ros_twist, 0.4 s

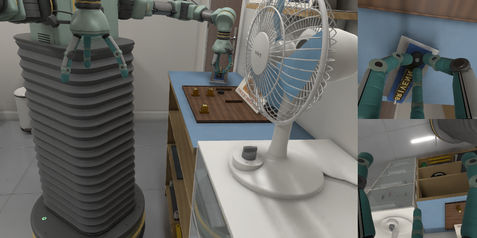R 384 -240 199, 0 0 -100, 0 100 0, 142, tips 0 -82 147, 71 41 147, -71 41 147. L 398 499 63, 0 0 -100, -22 -97 0, 20, tips 0 19 146, 15 -9 146, -15 -9 146. Base. Camera 950 -710 391, -49 77 -41, 83 55 5

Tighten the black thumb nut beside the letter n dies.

right_twist: {linear: {x: 0.001, y: 0.000, z: 0.000}, angular: {x: 0.00, y: 0.00, z: 0.00}}
right_gripper: {position: 0.142}
right_thumb: {thumb_x: 0.000, thumb_y: 0.000, thumb_z: 0.000}
right_index: {index_x: 0.000, index_y: 0.000, index_z: 0.000}
right_middle: {middle_x: 0.000, middle_y: 0.000, middle_z: 0.000}
left_twist: {linear: {x: 0.000, y: 0.001, z: -0.001}, angular: {x: 0.00, y: 0.01, z: 2.08}}
left_gripper: {position: 0.025}
left_thumb: {thumb_x: 0.000, thumb_y: 0.000, thumb_z: 0.000}
left_index: {index_x: 0.000, index_y: 0.000, index_z: 0.000}
left_middle: {middle_x: 0.000, middle_y: 0.000, middle_z: 0.000}
cmd_vel: {linear: {x: 0.000, y: 0.000}, angular: {z: 0.000}}
